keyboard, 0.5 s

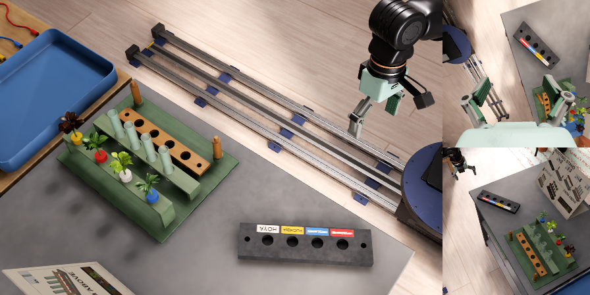R 259 845 617, -3 98 -20, -80 -14 -59, 96. Base. Camera 1164, -4 83 56, 100 5 0

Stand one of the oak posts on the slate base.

B 0 -25 -2.7
